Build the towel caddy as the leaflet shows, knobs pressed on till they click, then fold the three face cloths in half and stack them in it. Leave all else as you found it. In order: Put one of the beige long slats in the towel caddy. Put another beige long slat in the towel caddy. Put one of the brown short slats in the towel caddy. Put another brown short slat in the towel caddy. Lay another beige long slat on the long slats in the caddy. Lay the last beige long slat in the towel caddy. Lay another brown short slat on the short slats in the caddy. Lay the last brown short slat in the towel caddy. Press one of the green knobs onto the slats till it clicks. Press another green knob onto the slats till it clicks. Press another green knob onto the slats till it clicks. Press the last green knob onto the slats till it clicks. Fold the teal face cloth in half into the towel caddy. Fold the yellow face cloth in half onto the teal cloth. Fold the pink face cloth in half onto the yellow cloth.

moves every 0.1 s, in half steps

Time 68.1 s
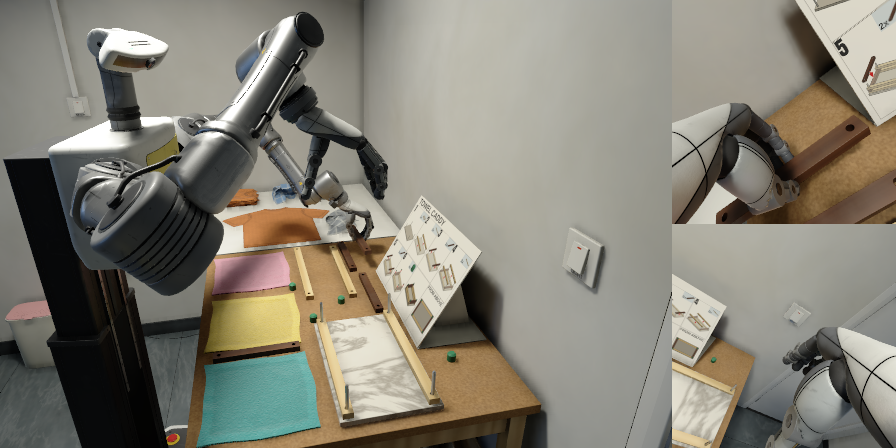C523 R500563436500600500600500503104t509490633i525612635m507613635r489613631e449548359 L518670626501600500402501482019t516466634i524431635m506431635r489432632e425568647

L499410496t500485495i500508497
L498416482499504503500t500486496m500502499
L498434458499510503500t500486496
L500460434500516500500t500483495i499509498m500503499
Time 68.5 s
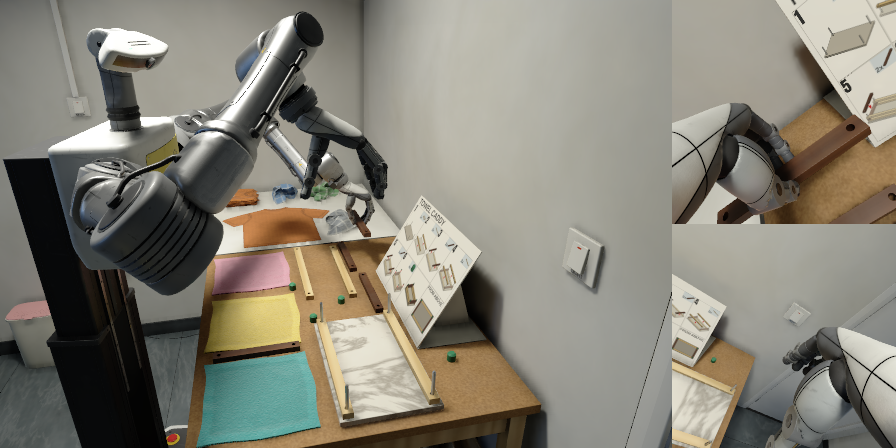C523 R500563436500600500600500503104t509490633i525612635m507613635r489613631e449548359 L518654622500600500401500485020t516467634i525431635m507431635r489432632e422558647

L503482418500520500500t500481494i499510497m500504499r500504499e526498491
L502494408500524500500t500480493i498511497e536504487
L500498404500524500500t500480493i498512496m500505498
L500500404500524500500t500481494i499511497
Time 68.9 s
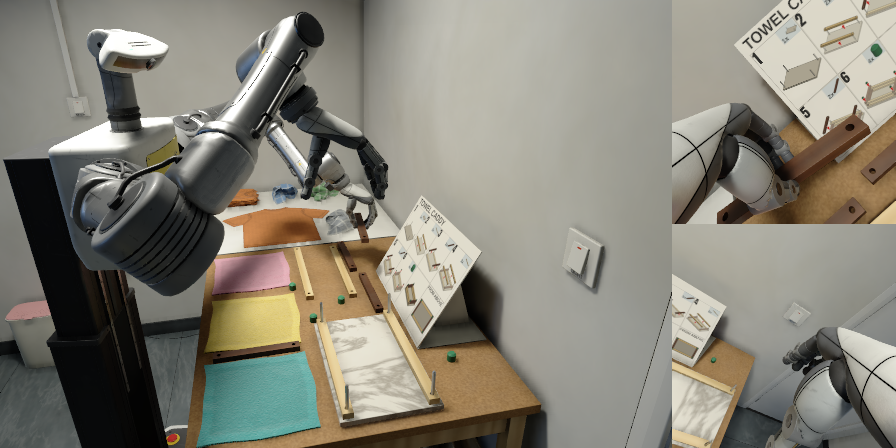C523 R500563436500600500600500503104t509490633i525612635m507613635r489613631e450548359 L518652604500600500400500501019t516466634i524431635m507431635r488432632e427558646

L503498406498524501500t500482495
L501498406498524501500t500482494
L501498406498524501500t500482494m499504499
L500498404500524500500t500483495i499509497e551514476
